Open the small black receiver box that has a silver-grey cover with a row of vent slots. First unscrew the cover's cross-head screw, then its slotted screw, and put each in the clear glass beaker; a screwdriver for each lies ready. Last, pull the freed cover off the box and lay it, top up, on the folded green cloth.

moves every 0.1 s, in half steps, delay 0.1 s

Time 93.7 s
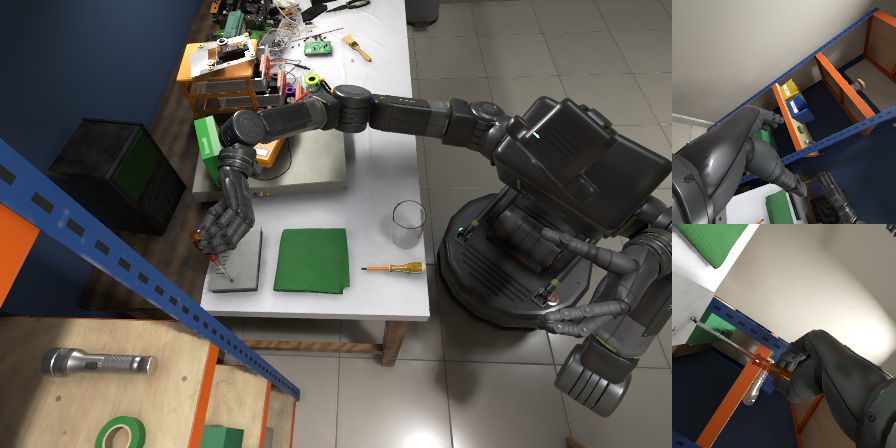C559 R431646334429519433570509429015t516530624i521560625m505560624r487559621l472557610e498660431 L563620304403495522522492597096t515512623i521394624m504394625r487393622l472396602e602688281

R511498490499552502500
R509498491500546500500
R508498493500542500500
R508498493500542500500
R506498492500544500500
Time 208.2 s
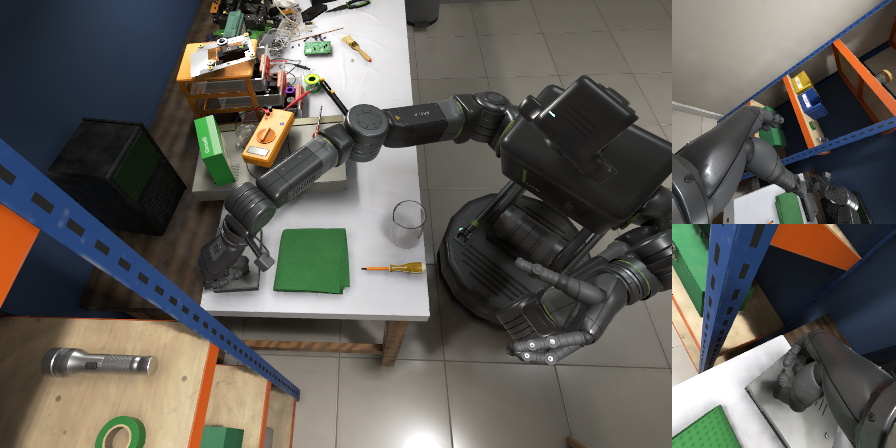C559 R430689333500600500411500454002t517534607i518559608m506543574r490540566l479539560e505651402 L556632297402500522521484596096t515512623i521394624m504394625r487393622l472396602e588703313

Ri501495500
R506502501i501495500
Ri500495500
Rt501502500i500499500
Rt501504498i500498498m500500498r500500498l500500498
Rt501505498i501497498m500500497r500500497l501500497
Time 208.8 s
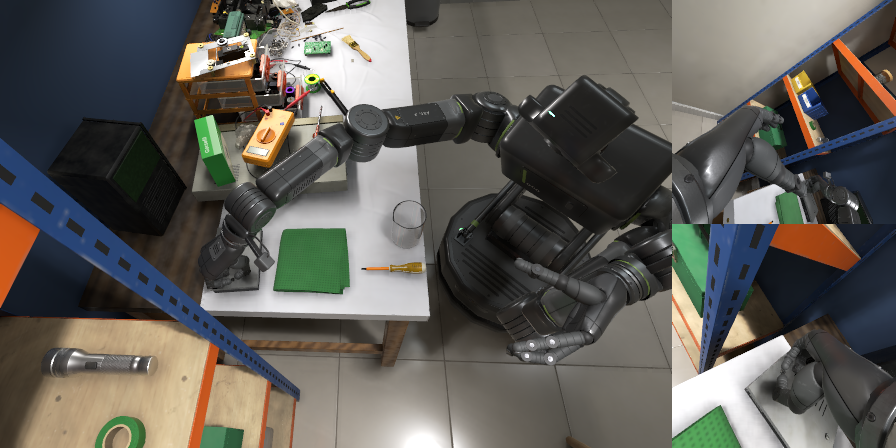C559 R430689333500600500411500454002t517531606i519553608m506543574r490540566l479539560e505651402 L556632297402500522521484596096t515512623i521394624m504394625r487393622l472396602e588703313

Rt500504498i501496498m500500497
Rt500503499m500500497r500500497l501501497
Rm500500497r500500497
Ri500496499m500500497r500500497l500500498
Rm500500497r500500497l500500498
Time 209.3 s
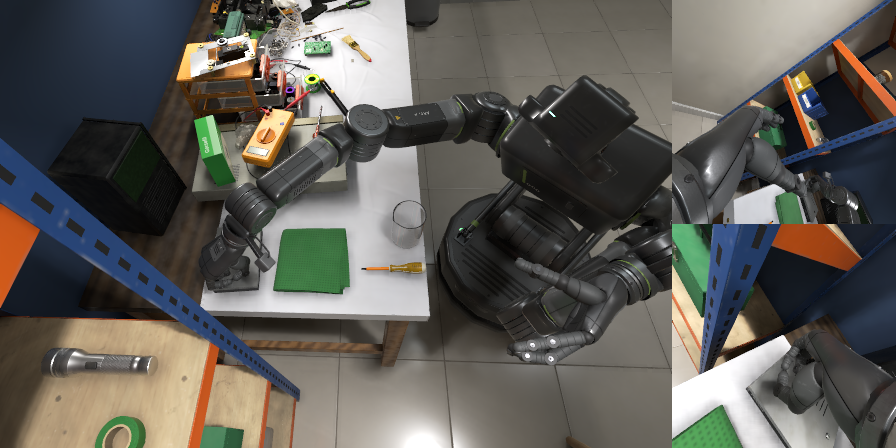C559 R430689333500600500411500454000t518535605i520553607m506543569r490540562l479540555e505651402 L556632297402500522521484596096t515512623i521394624m504394625r487393622l472396602e588703313

Rt499500500i500497499m500500497l500500498
hold
Rm500501498r499501499l500501499
R502494505
R502488505
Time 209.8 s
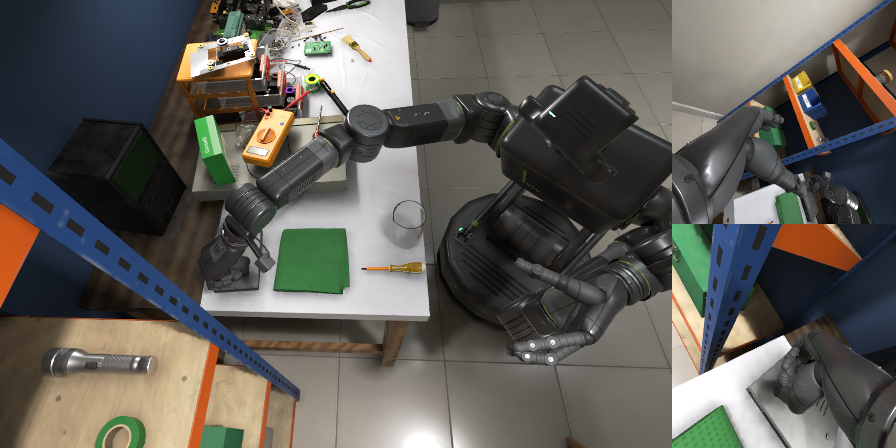C559 R430689333500600500411500454000t518535605i519553607m506544565r490541558l479541553e505651402 L556632297402500522521484596096t515512623i521394624m504394625r487393622l472396602e588703313

R503482503t500502501i501496499m500500501r500501500
R506478501t500501500
R506480501i501497499l500500501
Rt500501500m500500502r500500501
Rt500502500i500497498l500499502
